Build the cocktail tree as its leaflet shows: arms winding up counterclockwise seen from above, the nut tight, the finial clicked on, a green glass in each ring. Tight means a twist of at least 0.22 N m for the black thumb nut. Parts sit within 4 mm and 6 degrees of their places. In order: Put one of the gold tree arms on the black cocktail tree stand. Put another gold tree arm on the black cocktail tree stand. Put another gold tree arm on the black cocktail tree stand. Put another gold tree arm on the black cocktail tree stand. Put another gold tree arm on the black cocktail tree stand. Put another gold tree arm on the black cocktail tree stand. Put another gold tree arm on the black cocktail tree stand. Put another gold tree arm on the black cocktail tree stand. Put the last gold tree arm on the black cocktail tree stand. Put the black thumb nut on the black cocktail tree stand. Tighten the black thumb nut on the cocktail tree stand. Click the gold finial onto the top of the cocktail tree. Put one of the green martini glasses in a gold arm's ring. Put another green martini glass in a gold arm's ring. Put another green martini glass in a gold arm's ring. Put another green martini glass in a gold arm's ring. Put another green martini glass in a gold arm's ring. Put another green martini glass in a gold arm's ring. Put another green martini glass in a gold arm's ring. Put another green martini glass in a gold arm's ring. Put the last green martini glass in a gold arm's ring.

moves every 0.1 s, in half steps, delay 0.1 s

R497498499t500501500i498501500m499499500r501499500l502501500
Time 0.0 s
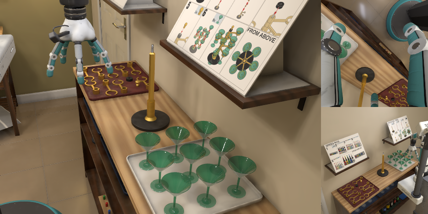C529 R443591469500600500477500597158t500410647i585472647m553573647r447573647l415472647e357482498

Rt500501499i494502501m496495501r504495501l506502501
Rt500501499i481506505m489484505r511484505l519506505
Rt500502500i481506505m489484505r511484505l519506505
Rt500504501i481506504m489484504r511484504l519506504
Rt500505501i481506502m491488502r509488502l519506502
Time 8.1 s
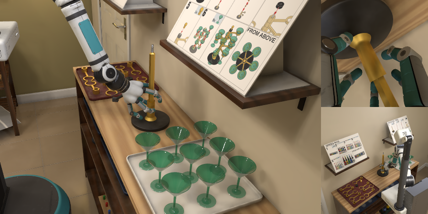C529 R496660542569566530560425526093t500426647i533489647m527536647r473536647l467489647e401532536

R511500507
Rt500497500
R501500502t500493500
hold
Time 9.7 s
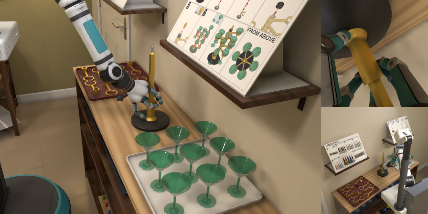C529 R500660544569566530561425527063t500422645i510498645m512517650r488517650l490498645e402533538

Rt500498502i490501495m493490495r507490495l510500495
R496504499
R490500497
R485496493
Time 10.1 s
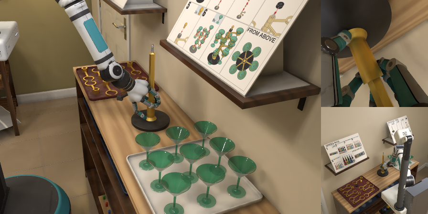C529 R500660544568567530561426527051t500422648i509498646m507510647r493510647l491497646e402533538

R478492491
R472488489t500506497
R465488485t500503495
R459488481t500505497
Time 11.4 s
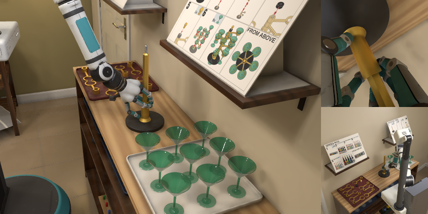C529 R492658541569565531560424526048t500427647i514497648m507509647r493509647l485498648e399528535

Ri507495500m505506500r495506500l493495500
Ri506494500m505506500r495506500l493495500
Ri506493499m505507499r495506499l493496499
Ri508496499m505507499r495507499l491497500
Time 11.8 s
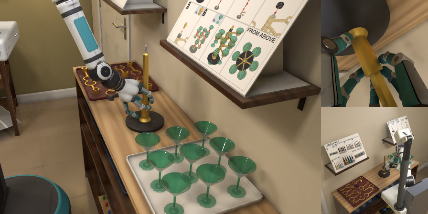C529 R491657540569566530560425526061t500427647i524493649m513517647r488517647l475493649e398528535

Ri507499499m505507499r495507499l494498499
Rm506508500r495508500
Rm506509501r494509501
Ri501500499m507510501r493510501l499499499
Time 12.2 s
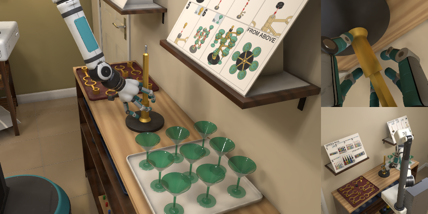C529 R491658540569566530560425526074t500427647i532490647m519525646r482525646l468490648e398528535

Rm506508500r493509500
R496496499
R480492492
R465486485r499501500
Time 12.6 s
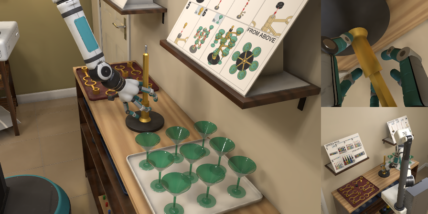C529 R491657540569566530560425526090t500427647i532490647m526535647r474535646l467490647e398528535

R451478477
R444478476
R449480478
R460484485
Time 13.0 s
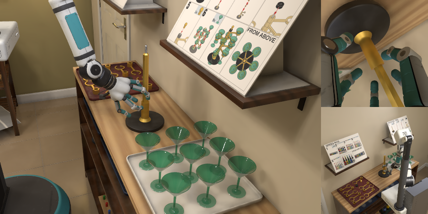C529 R481654536569566530560425526092t500427647i533490646m526536646r474536646l467489647e394522532

R478492491
hold
hold
hold
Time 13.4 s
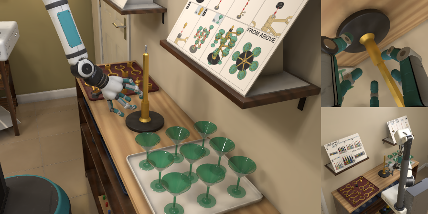C529 R476652533569566530560425526092t500427647i533490646m526536646r474536646l467489647e391519530

Rt500515500i497501500l504501500
Rt500531500
Rt500530500i497501500
Rt500520499
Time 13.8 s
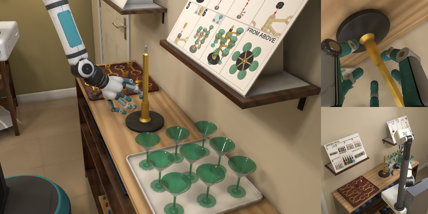C529 R476652533569566530560425526078t500448647i530490646m526536646r474536646l470490647e391519530

hold
hold
hold
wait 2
R489496517500500506500
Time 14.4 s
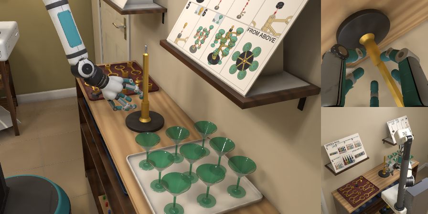C529 R476652533569566530560425526069t500461647i529491646m526536646r474536646l471491647e391519530

R479494535500500513500
R468490558501500519500
R458490577501498527500
R453490592500498530500
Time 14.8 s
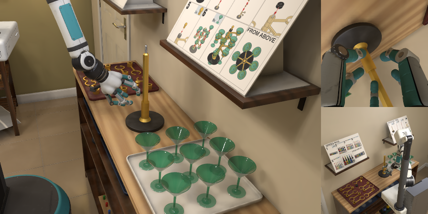C529 R471651543561573531568432526069t500461647i529491646m526536646r473536646l471490647e390515535

R451492599500498530500
R451494601500496530500
R453496600499496528500
R458498602497496527500
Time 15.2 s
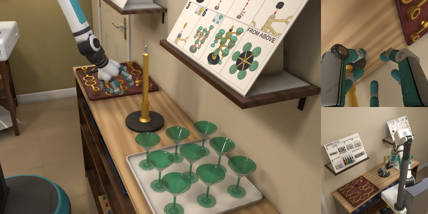C529 R460650565542585532581449528069t500461647i529491646m526536646r473536646l471490647e386508548

R461500604496496523500
R465506604496494518500
R468508605495494517500
R471510606494494513500
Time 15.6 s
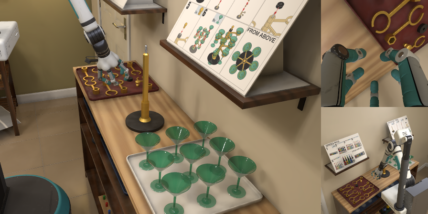C529 R452651588527591530587463532069t500461647i529491646m526536646r473536646l471490647e385505562

R469510607493494511500
R471510606493494509500
R471512606493494509500
R471512606495496508500
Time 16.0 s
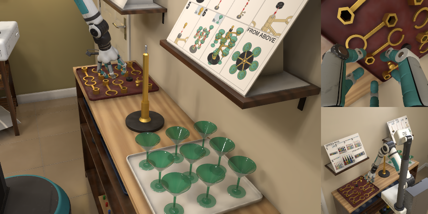C529 R446654612519595525588473539069t500461647i529491646m526536646r473536646l471490647e384507576

R471512606494496506500
R471512606493496505500
R468512605491498503500
R465512604490500502500
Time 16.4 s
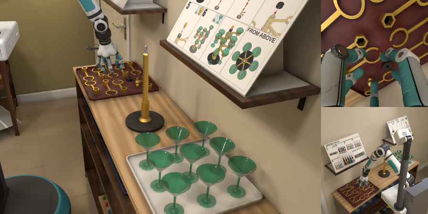C529 R440658636513597520588479543069t500461647i529491646m526536646r473536646l471490647e382512591

R463512603491502499500
R458512600490504497500
R453512600487506494500
R453512598487506492500
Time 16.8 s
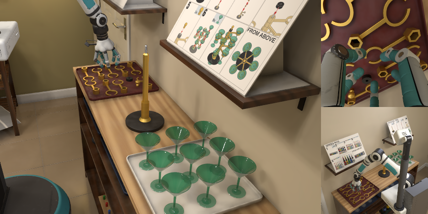C529 R432661659515598511588482543069t500461647i529491646m526536646r473536646l471490647e377519606

R456512595488508490500
R464512588490508489500
R477514577490506491500
R501512551494504496500
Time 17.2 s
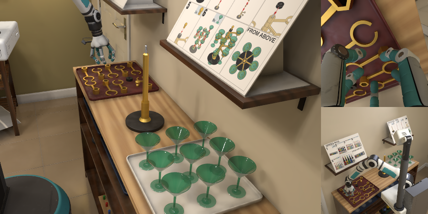C529 R424664680522598500589480540069t500461647i529491646m526536646r473536646l471490647e369528620

R519510523
R517504505
hold
hold
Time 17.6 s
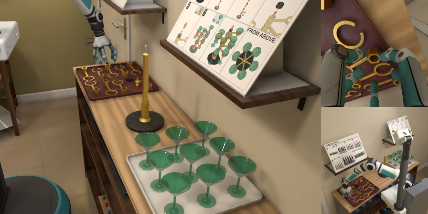C529 R426667685523597498590480540069t500461647i529491646m526536646r473536646l471490647e369536624

hold
hold
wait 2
R501496496
hold
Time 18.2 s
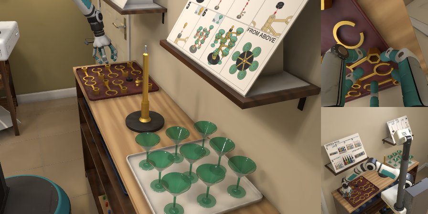C529 R426666685523597498590480540069t500461647i529491646m526536646r473536646l471490647e369536624

R499496498
hold
hold
R501510497
R504520499499498498500
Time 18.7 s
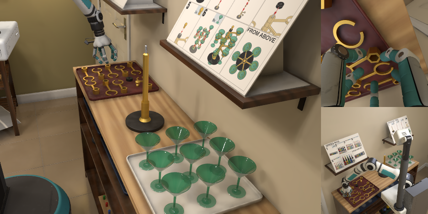C529 R427666685523597498590480540069t500461647i529491646m526536646r473536646l471490647e369535624

R506526498
R504524499
R504522499
R502516499
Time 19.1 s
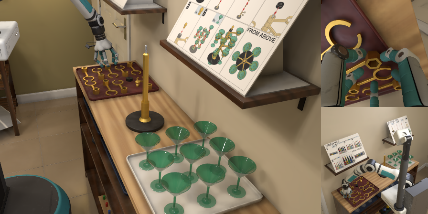C529 R428673685524597498589479540069t500461647i529491646m526536646r473536646l471490647e371540625

R501508497
hold
R499498498
hold
Ri492502501l508503501
hold
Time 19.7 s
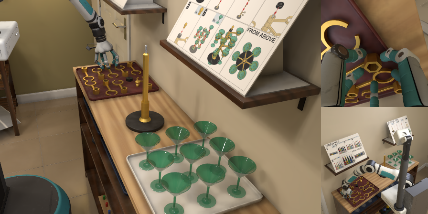C529 R428675685524597498589479540069t500461647i529491646m526536646r473536646l471490647e371543626

Ri492502501l508503500
Ri491503499l507502499
Rl506502498
Ri489504496l510502497
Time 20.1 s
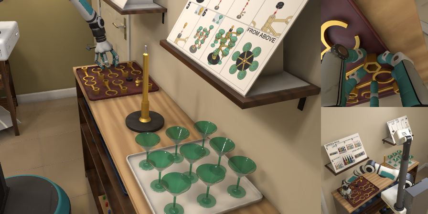C529 R428675685524597498589479540069t500461646i522493648m526536646r473536646l478493648e371543626

Ri486504494l514503495
Ri484503492l515502494
Ri483501491l517501492
Ri482499491l518500491
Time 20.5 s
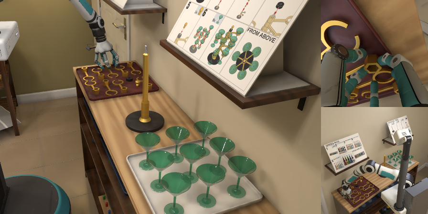C529 R428675685524597498589479540069t500461646i520496648m526536646r473536646l479495649e371543626

Ri482497491l518499491
hold
hold
R497486497
R497472497
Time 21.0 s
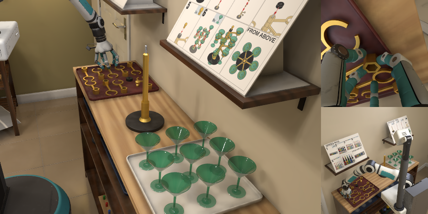C529 R428675685524597498589479540069t500461646i519493648m526536646r473536646l479492649e371543626

R499464498
R499464496
R499466498
R499472498
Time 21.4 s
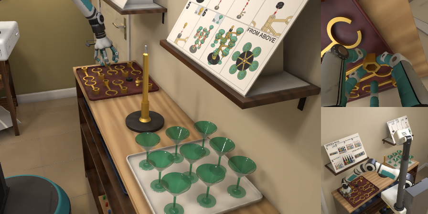C529 R428668685524597498589479540069t500461646i519492648m526536646r473536646l478492649e370538625

R499482498
hold
hold
R499490481499504498500
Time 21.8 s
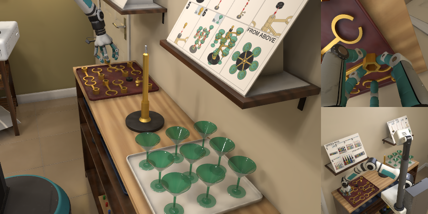C529 R428665685524597498589479540069t500461646i519492648m526536646r473536646l478492649e370535624

R502478459499508498500
R508464435500514500500
R510458417500518500500
R513454406497520499500
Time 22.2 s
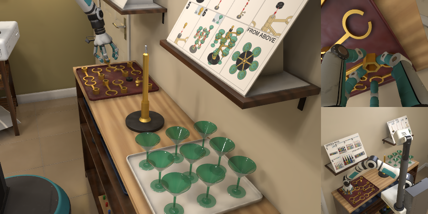C529 R429661677524597496591479535069t500461646i519492648m526536646r473536646l478492649e370529620

R513450402497522499500
R513450402498522501500
R513450402498522501500
R512450400497522499500
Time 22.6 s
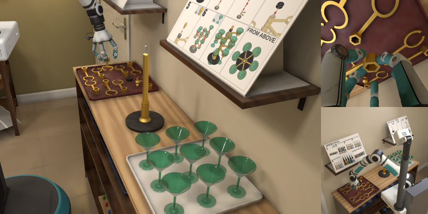C529 R432651656524597492595478520069t500461646i519492648m526536646r473536646l478492649e370515609

R512450400499522498500
R513450402499522498500
R515448401497522499500
R516448403497522499500
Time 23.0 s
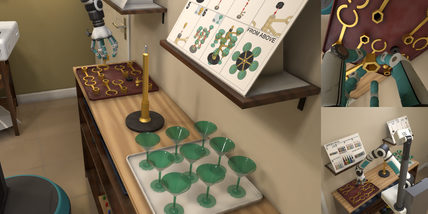C529 R435640635523597488597477504069t500461646i519492648m526536646r473536646l478492649e369504596

R516450403500522500500
R516450403500522500500
R518448402500522500500
R523448404498522501500
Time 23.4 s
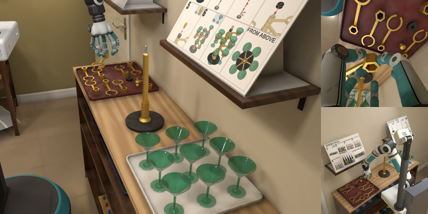C529 R439629613521597485597477488069t500461646i519492648m526536646r473536646l478492649e365496584

R528446407498522501500
R535446409498522501500
R540446411499522498500
R546444417499522498500
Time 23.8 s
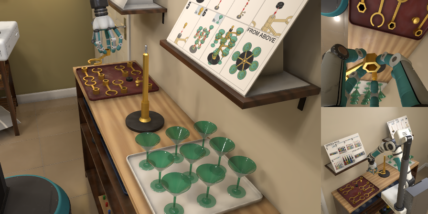C529 R445618593518597481593477472069t500461646i519492648m526536646r473536646l478492649e362491573

R552444421498522501500
R557444424498524501500
R563446426497524499500
R563446428497522499500
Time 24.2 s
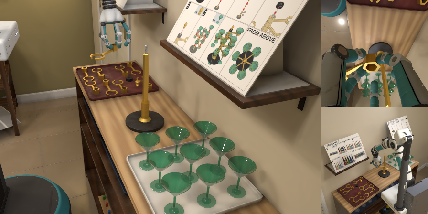C529 R456606575514597478587477456069t500461646i519492648m526536646r473536646l478492649e364491567

R566448429500522500500
R568448430502524499500
R568450429500526500500
R568454430500526500500
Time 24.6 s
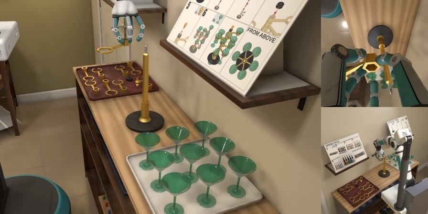C529 R471595560510597477578478441069t500461646i519492648m526536646r473536646l478492649e371495562

R567458433502524499500
R564460436502522499500
R555466442502520499500
R540484458500516500500
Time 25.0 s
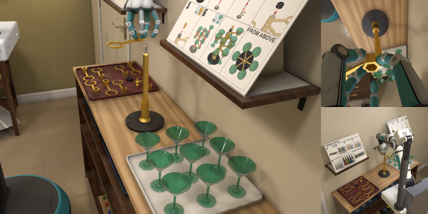C529 R486585545505597476565479427069t500461646i519492648m526536646r473536646l478492649e383503558

R525498474499510498500
R509502488499504498500
R499498496
hold
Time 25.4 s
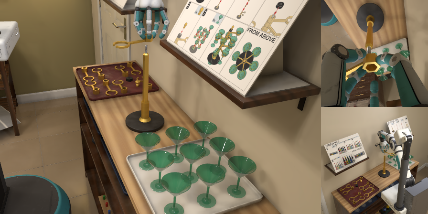C529 R492584538503597477559479422069t500461646i519492648m526536646r473536646l478492649e389509555

hold
hold
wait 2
R496498501
hold
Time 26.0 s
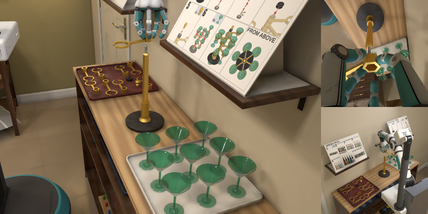C529 R492584538504597476559479422069t500461646i519492648m526536646r473536646l478492649e389509555

hold
hold
R492512496497496503500
R487526494495494504500
R490542495496496501500
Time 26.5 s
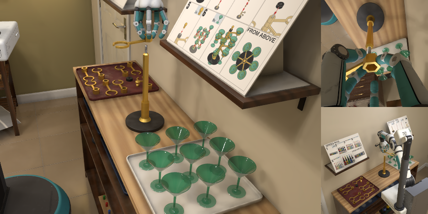C529 R492585538503597476560479423069t500461646i519492648m526536646r473536646l478492649e389509555

R495550498498498501500
R497548499
R497538499
R497532499
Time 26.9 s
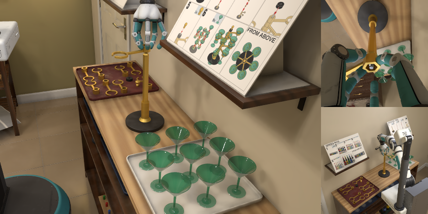C529 R491595538502596474562478425069t500461646i519492648m526536646r473536646l478492649e390511555

R496530499497500499500
R496532499491498493500
R494534502482496485500
R493532505476496481500
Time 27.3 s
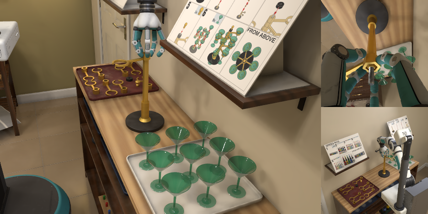C529 R491603538504596471562475426069t500461646i519492648m526536646r473536646l478492649e390511556

R491530505474494480500
R493528505475494479500
R492526503476496481500
R492526503477496483500
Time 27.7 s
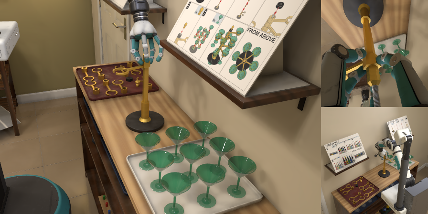C529 R490610538519587454559453435069t500461646i520492648m526536646r473536646l479492649e387508561

R494532502479496484500
R496548501488498490500
R496564501
R497576499
